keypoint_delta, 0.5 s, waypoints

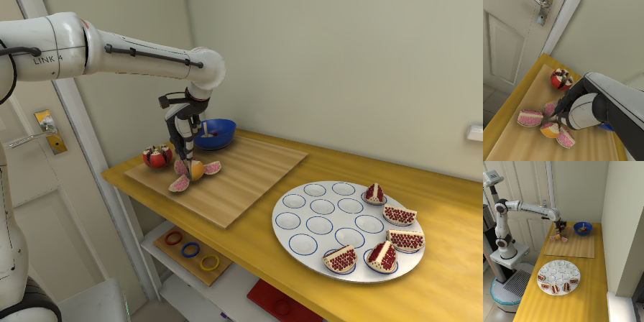R -200 346 703, 0 100 -1, -68 0 74, 0, tips 21 60 177, 34 74 178, 9 74 178, -14 58 88, -30 57 79. Base. Camera 452, -4 48 88, 100 9 0

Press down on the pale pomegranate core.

R500505500511500488489500511t500488500i501511501m500512500r500500503l501498504 B500500500
